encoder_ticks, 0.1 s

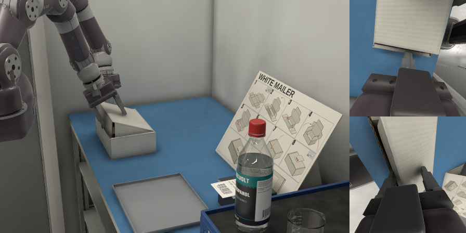R joints -54 45 31 74 -52 24 9, 410 164 885, 40 0 -92, 92 1 40, 70. L joints 29 42 43 67 32 44 -144, 433 302 861, 1 -41 -91, -100 -1 -1, 0. Torso joints 767. Base. Camera 71 -1364 1494, 32 87 -37, 94 -35 -1
1439,2564,2399,2888,1461,2325,2154,70,2377,2526,2539,2810,2407,2549,406,0,767,0,0,2048

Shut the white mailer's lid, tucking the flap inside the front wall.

1428,2550,2412,2894,1450,2325,2175,70,2371,2535,2544,2807,2403,2528,411,0,766,0,0,2048
